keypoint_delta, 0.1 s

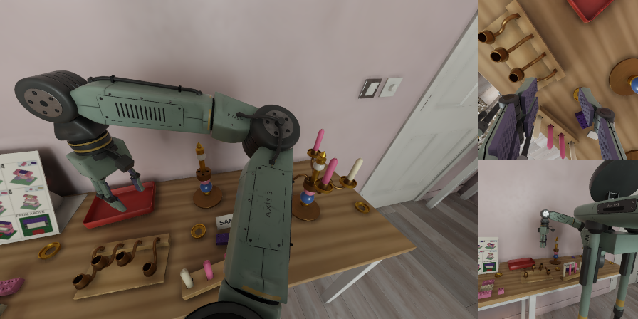R -289 317 279, 1 100 3, 40 -3 92, 51. Base. Camera 560, 0 59 80, 100 0 0

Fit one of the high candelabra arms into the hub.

R479525471509500496487500504 B500500500
